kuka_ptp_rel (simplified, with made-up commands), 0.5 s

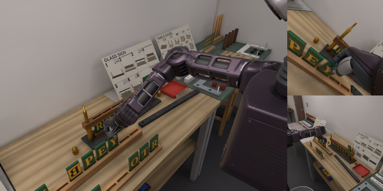R joints 87 10 -120 89 44 -65 108, 548 26 111, 3 0 -100, 99 -12 3, 4, tips 13 31 105, 20 47 105, 6 47 105, -8 36 47, -18 35 43. Torso joints 797. Base. Camera 85 403 729, 50 -65 -58, -80 -60 -1

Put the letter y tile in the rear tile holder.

PTP_REL {A1 -0.96, A2 -0.25, A3 -0.25, A4 -0.72, A5 -0.82, A6 0.32, A7 0.32}
GRIP(0.0)
